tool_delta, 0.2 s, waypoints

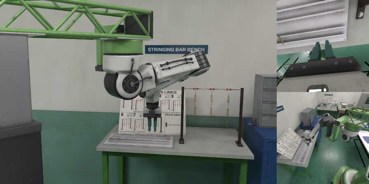R 78 420 1482, 2 99 11, 99 0 -12, 18. Base. Camera 1337, 0 14 99, 100 0 0

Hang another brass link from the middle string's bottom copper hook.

R503445504500481500500 B500500500
